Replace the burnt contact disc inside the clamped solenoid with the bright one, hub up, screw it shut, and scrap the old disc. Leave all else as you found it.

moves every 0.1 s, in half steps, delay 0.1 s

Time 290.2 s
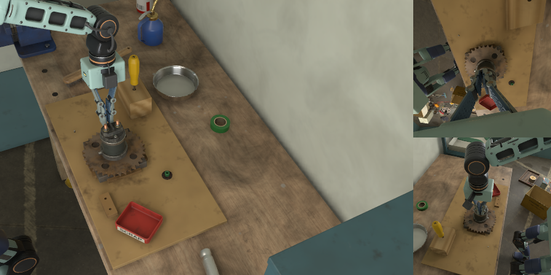C549 R448741474500599486585507552006e386635434

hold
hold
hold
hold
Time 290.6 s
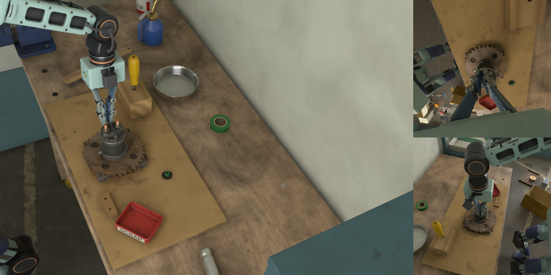C549 R448741474500599486585507552006e386635434

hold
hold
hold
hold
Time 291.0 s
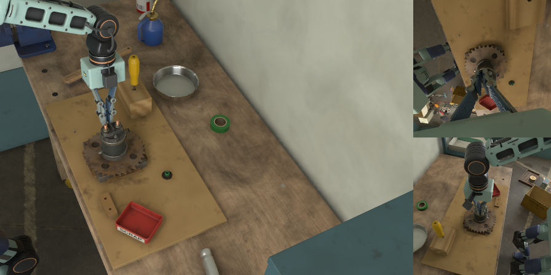C549 R448741474500599486585507552006e386635434

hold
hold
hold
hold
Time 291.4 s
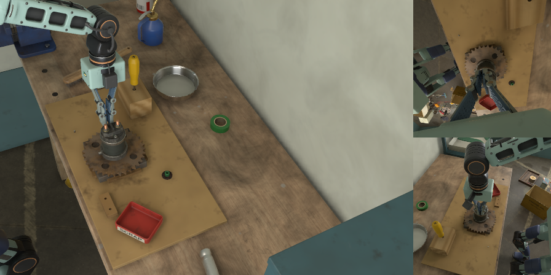C549 R448741474500599486585507552006e386635434

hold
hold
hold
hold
